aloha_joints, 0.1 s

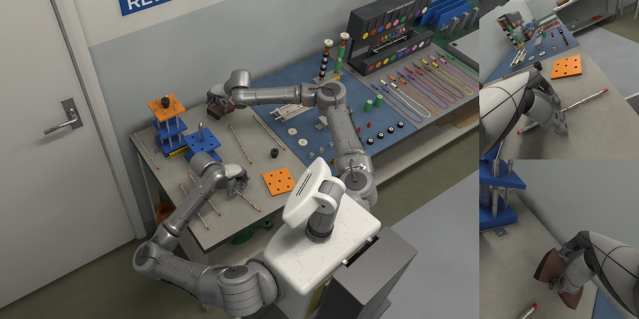R joints 79 57 -80 84 70 -50 42, 812 -263 53, 0 0 -100, 98 21 0, 35, tips 13 20 135, 25 72 136, 7 70 135, -11 71 132. L joints 52 24 -45 121 76 -83 8, 459 -78 17, -21 -1 -98, -7 100 1, 8, tips 17 -33 122, 18 -68 124, 7 -47 80, -11 -43 71. Torso joints 569. Base. Camera -240 538 1362, 47 -42 -78, -65 -76 1
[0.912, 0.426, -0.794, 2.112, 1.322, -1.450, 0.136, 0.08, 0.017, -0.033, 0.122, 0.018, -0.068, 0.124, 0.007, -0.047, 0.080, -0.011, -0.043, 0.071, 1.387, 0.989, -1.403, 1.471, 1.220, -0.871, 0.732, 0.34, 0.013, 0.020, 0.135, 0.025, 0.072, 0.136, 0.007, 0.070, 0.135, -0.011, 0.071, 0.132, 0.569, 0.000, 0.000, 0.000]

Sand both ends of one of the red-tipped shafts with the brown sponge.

[0.891, 0.423, -0.814, 2.104, 1.298, -1.434, 0.118, 0.08, 0.017, -0.033, 0.122, 0.018, -0.068, 0.124, 0.007, -0.047, 0.080, -0.011, -0.043, 0.072, 1.387, 0.990, -1.403, 1.472, 1.220, -0.871, 0.732, 0.20, 0.015, 0.028, 0.135, 0.025, 0.069, 0.135, 0.007, 0.068, 0.135, -0.011, 0.069, 0.132, 0.569, 0.000, 0.000, 0.000]
